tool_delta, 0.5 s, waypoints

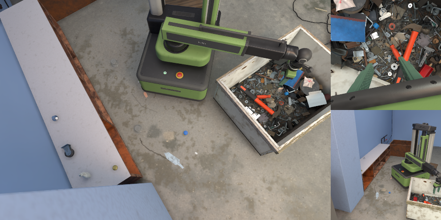R 621 1248 606, 0 100 0, -30 0 -95, 64. Camera 1499, -9 94 32, 100 9 0

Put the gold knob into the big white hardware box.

R500500438
